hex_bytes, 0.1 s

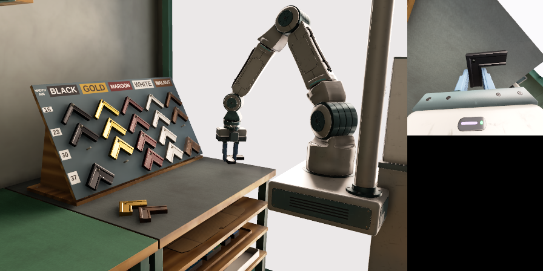R 107 392 1475, -4 100 3, 98 4 21, 29. Camera 449, 0 20 98, 100 -1 0

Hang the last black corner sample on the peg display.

7756A67CF87E877801FFA
